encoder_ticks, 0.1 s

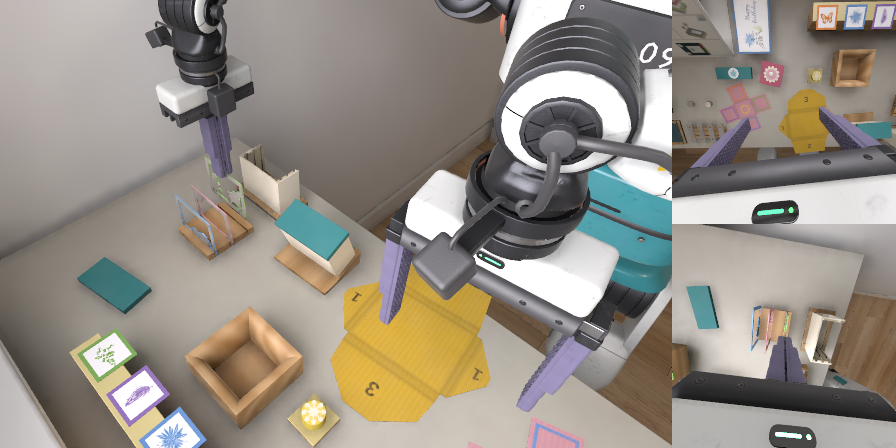R joints 24 110 -42 115 -79 67 -71, 304 -500 133, 0 0 -100, -99 13 0, 1. L joints 101 5 -85 82 100 -97 77, 439 -36 253, 0 0 -100, 0 -100 0, 128. Torso joints 327. Base. Camera 679 -8 638, -56 -39 -73, -59 80 3
2315,3301,1572,3353,1146,2814,1239,1,3194,2109,1079,2976,3183,942,2929,128,327,0,0,2048

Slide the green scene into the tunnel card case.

2350,3349,1606,3362,1208,2868,1217,0,3194,2109,1079,2976,3183,942,2929,128,327,0,0,2048
